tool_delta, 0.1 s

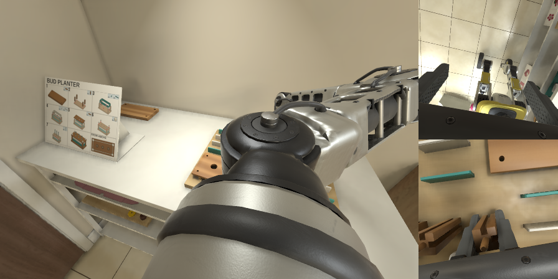R 246 444 459, -9 95 -31, -96 0 27, 22. L -363 96 -147, 0 100 0, 31 0 95, 110. Base. Head -72 38. Camera 1349, 0 62 79, 100 0 0

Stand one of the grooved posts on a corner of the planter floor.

R502493501501500499478 L500500500 B500500500 E501500
